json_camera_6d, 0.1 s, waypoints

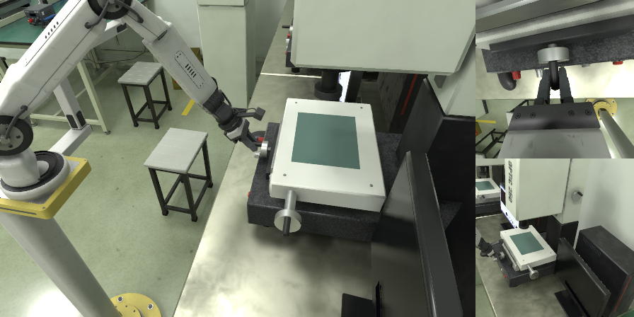R 48 -40 926, 63 60 50, -21 75 -63, 13. Camera 755, -4 -75 -66
{"arm": {"position": [0.048, -0.040, 0.926], "rotation": [0.748, -0.292, -0.596, -0.210, 0.748, -0.630], "gripper": 0.013}}

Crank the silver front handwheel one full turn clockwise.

{"arm": {"position": [0.041, -0.057, 0.908], "rotation": [0.744, -0.288, -0.603, -0.210, 0.756, -0.620], "gripper": 0.054}}
